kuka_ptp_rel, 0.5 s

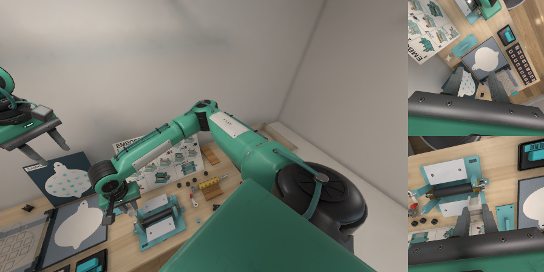R joints 81 22 -97 110 78 -83 108, 471 -16 191, 0 0 -100, 32 95 0, 23. L joints 108 23 -95 88 -73 93 -89, 605 61 445, 0 0 -100, -44 90 0, 47. Torso joints 772. Base. Camera 118 -58 751, 54 -52 -66, -69 -73 0

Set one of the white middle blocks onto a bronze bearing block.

R: PTP_REL {A1 -1.55, A2 -0.49, A3 -1.02, A4 -0.03, A5 -1.95, A6 0.84, A7 0.88}
R: GRIP(0.0)
